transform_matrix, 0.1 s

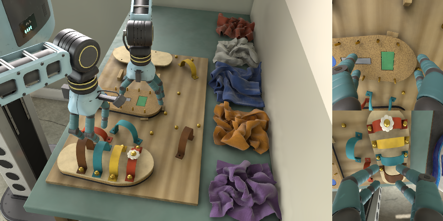R 346 -243 137, 0 0 -100, -11 -99 0, 30, tips 19 -23 131, 19 23 131, -19 24 131, -19 -24 131. L 416 -3 52, 0 0 -100, 100 1 0, 112, tips 19 64 131, 19 -65 131, -19 -65 131, -19 65 131. Base. Camera 569 -697 663, -7 72 -69, 99 14 4
right matrix: 0.994 -0.113 0.004 0.346 -0.113 -0.994 0.002 -0.243 0.004 -0.002 -1.000 0.137; gripper: 0.030; thumb: 0.019 -0.023 0.131; index: 0.019 0.023 0.131; middle: -0.019 0.024 0.131; ring: -0.019 -0.024 0.131
left matrix: -0.013 1.000 0.001 0.416 1.000 0.013 0.003 -0.003 0.003 0.001 -1.000 0.052; gripper: 0.112; thumb: 0.019 0.064 0.131; index: 0.019 -0.065 0.131; middle: -0.019 -0.065 0.131; ring: -0.019 0.065 0.131
base: 0.000 0.000 0.000

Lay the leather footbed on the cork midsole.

right ring: -0.019 -0.023 0.131
left matrix: -0.013 1.000 0.001 0.416 1.000 0.013 0.003 -0.002 0.003 0.001 -1.000 0.052; thumb: 0.019 0.066 0.131; index: 0.019 -0.066 0.131; middle: -0.019 -0.066 0.131; ring: -0.019 0.066 0.131
